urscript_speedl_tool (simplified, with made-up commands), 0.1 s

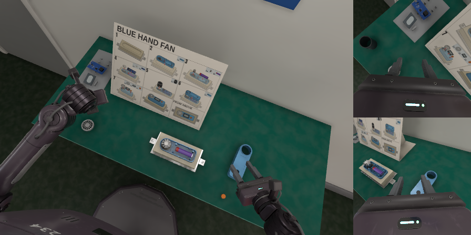R 260 658 96, -19 57 80, 97 0 22, 48. L -267 677 339, -15 90 42, 94 0 34, 54. Base. Camera 776, 6 92 38, 100 -6 0

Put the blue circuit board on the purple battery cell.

right: speedl(in_tool([-0.002, 0.003, 0.000, 0.00, 0.00, 0.00]), a=5)
right: rq_move(145)
left: speedl(in_tool([0.147, -0.110, 0.065, 0.28, -0.28, -0.62]), a=5)
left: rq_move(131)
set_base([0.000, 0.000, 0.00])
